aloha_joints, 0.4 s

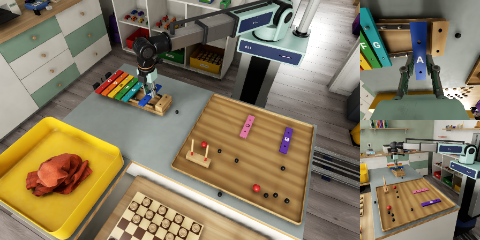R joints 30 93 146 148 0 -93 -28, 701 -380 105, 0 0 -100, 5 100 0, 29. Torso joints 607. Camera 1326 92 812, -58 -29 -76, -45 89 0
[0.529, 1.618, 0.146, 0.148, 0.002, -1.621, -0.482, 0.30, 0.607]

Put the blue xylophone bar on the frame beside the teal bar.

[0.634, 1.605, 0.156, 0.158, 0.002, -1.608, -0.601, 0.02, 0.607]
